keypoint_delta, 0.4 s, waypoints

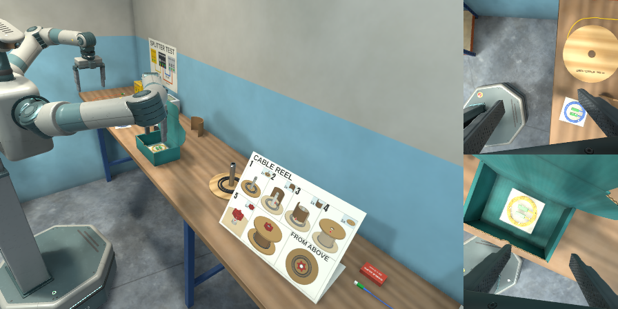R -314 605 1157, 0 100 0, 83 0 -56, 102. L -761 517 1531, -13 99 11, 63 0 77, 128. Base. Camera 755, 4 51 86, 100 -8 0

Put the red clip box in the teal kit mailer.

R530472393480501446519500551 L500500500501500499500500499 B500500500
